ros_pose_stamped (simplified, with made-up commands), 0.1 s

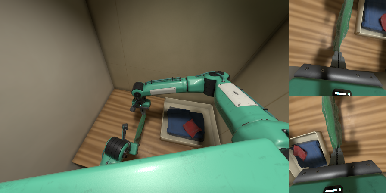R 501 -60 223, -14 -10 -98, 41 90 -15, 2. L 299 30 221, 24 -24 -94, -39 -91 14, 2. Base. Head -9 52. Camera 128 -12 881, 61 -9 -79, -15 -99 0
right_pose: {position: {x: 0.5014, y: -0.0597, z: 0.2228}, orientation: {x: -0.213, y: -0.973, z: 0.065, w: 0.060}}
right_gripper: {position: 0.0022}
left_pose: {position: {x: 0.2992, y: 0.0302, z: 0.2209}, orientation: {x: 0.967, y: -0.187, z: 0.143, w: 0.098}}
left_gripper: {position: 0.0022}
base: {forward: 0.0000, left: 0.0000, turn_left: 0.000}
head: {pan: -0.151, tilt: 0.902}

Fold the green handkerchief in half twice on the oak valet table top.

right_pose: {position: {x: 0.5057, y: -0.0527, z: 0.2080}, orientation: {x: -0.212, y: -0.974, z: 0.052, w: 0.061}}
right_gripper: {position: 0.0038}
left_pose: {position: {x: 0.3045, y: 0.0371, z: 0.2064}, orientation: {x: 0.968, y: -0.193, z: 0.137, w: 0.086}}
left_gripper: {position: 0.0034}
head: {pan: -0.149, tilt: 0.905}
